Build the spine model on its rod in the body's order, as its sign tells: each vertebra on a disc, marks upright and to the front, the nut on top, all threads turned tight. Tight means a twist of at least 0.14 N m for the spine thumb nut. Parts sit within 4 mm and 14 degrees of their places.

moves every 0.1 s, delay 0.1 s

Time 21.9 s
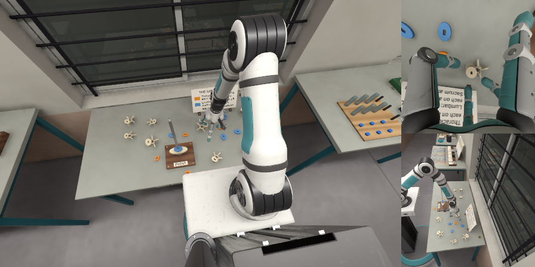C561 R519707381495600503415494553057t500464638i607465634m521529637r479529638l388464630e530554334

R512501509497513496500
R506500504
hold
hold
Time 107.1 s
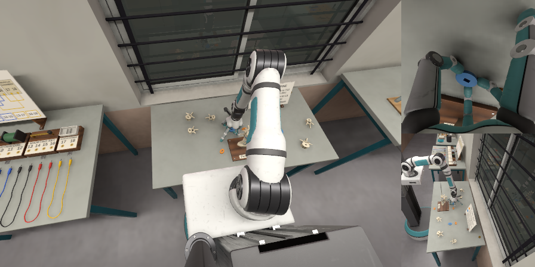C561 R553743390500600500592500461037t500474632i609465633m515521632r484521632l392465633e550585353

Ri494502505l506502505
R500499498
R500488498
R500473499500499499500i494502505l506502505
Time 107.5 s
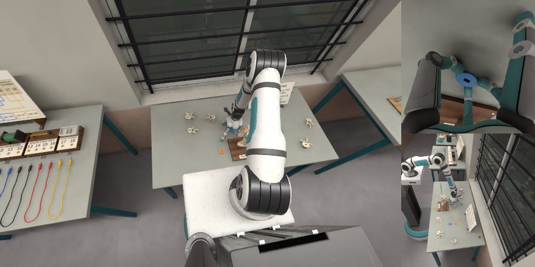C561 R553742389499600500592500461037t500474632i606466635m516521632r484522632l394466635e550583352

R499457500500495499500i494502504l505501503
R497447500500489499500i494502504l503501502
R494441500500480499500
R490439501499471498500i496501502l502501501
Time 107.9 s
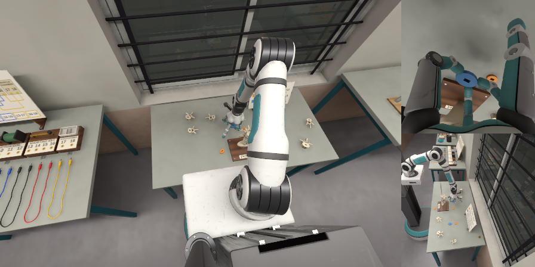C561 R552723390501600501596499473037t500474632i599468640m516521632r484522632l400468640e548566344

R488439502499465497500
R488442501499462497500
R491446499500462498500i498501501m498499499l503501502
R494449498500461499500
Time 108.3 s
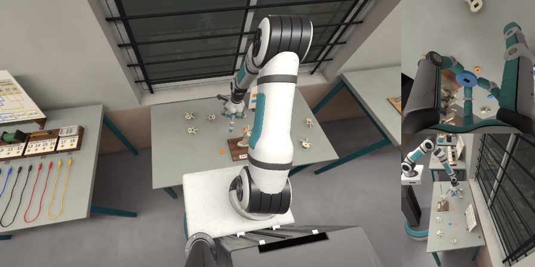C561 R547697391505600502596495526037t500474632i595469642m516521632r484522632l402469641e543548330

R498453495500461500500
R500456493499461500500
R504459492499461500500
R506462490499461501500
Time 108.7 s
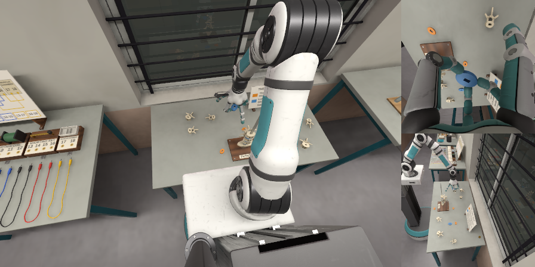C561 R546677389504600504565494576037t500474632i594470643m515521632r484522632l405469643e543537316

R509465488498461501500
R510466487497461500500
R512468487497461500500
R512469485498460500500
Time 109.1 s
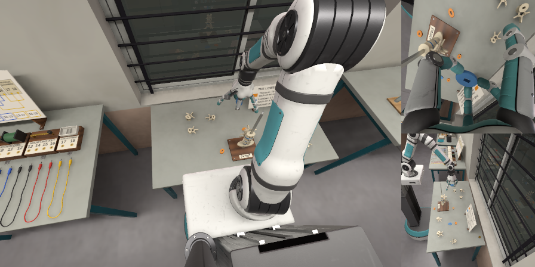C561 R550661384501600503511497599037t500474632i594470643m515521632r484522632l405469643e545531304

R513470483498460500500
R514470482498461500500
R515471481498461499500
R516473478498461499500
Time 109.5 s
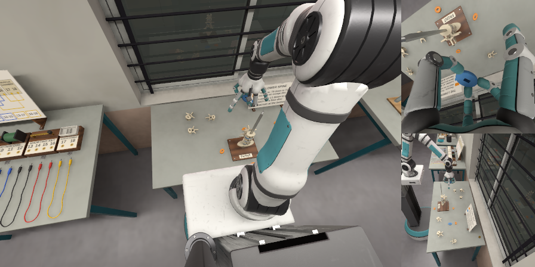C561 R555648376500600500453499588037t500474632i594470643m515521632r484522632l405469643e545527292

R517475475499461499500
R518476473500461500500
R518480472500462500500
R517484473500466500500
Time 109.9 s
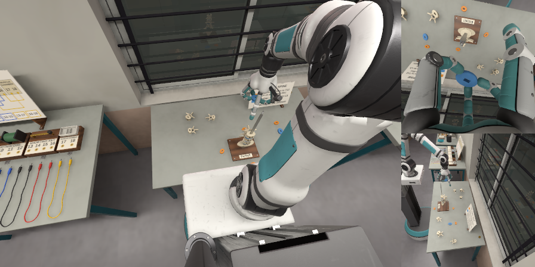C561 R563637366500600500411500546037t500474632i594470643m515521632r484522632l405469643e544524277

R513492480499474500500
R509500487499483500500
R505503494500491500500
hold
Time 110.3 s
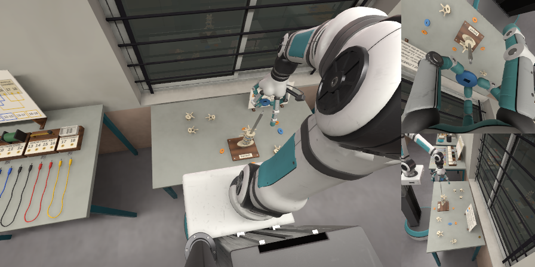C561 R568635358500600500401500513037t500474632i594470643m515521632r484522632l405469643e543524272

hold
hold
R501504497499503500500
R501508494500506500500
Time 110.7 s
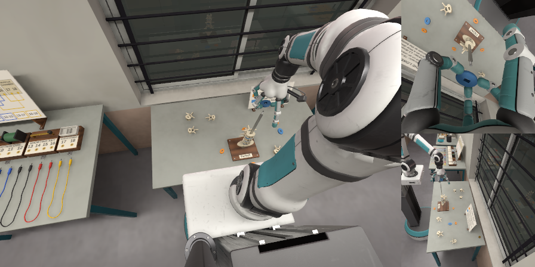C561 R568636357500600500401500514037t500474632i594470643m515521632r484522632l405469643e543524272

R501511493500507500500
R500512493500507500500
R500512495500505500500
R501510498
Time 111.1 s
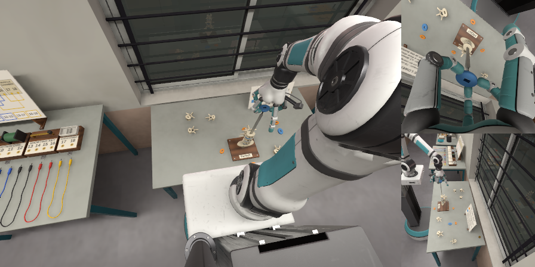C561 R568641355500600500403500523037t500474632i594470643m515521632r484522632l405469643e543524273

R501509499
R501507499m498500499r502498498
hold
hold
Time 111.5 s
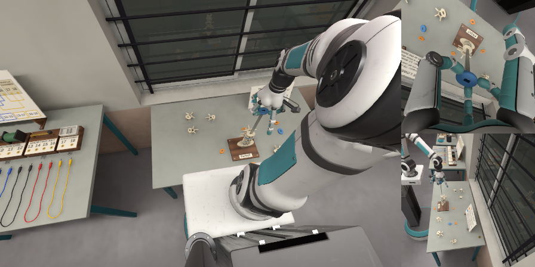C561 R568644355500600500403500524037t500474632i594470643m515522632r484522632l405469643e544524275

Rm498499500
R500500500
R500501500
R500507500m498499499
